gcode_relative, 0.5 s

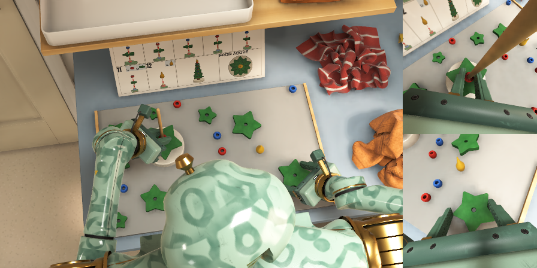R 341 -240 28, 52 38 -77, 59 -81 0, 76. L 475 84 91, 38 -52 -76, -81 -59 0, 20. Base. Camera -66 71 1333, 39 -6 -92, -15 -99 0

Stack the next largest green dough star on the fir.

T1 G91 G1 X0.2 Y-0.1 Z0.0 A0.0 B0.0 C0.0 S71.1
T2 G91 G1 X-0.2 Y0.1 Z-6.8 A0.0 B0.0 C0.0 S30.4
